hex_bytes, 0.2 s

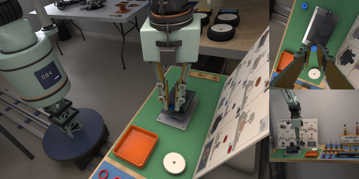R 55 377 367, 0 100 0, 96 0 -27, 19. Camera 475, -10 65 76, 99 15 0

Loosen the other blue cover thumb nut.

800800800803801417EED
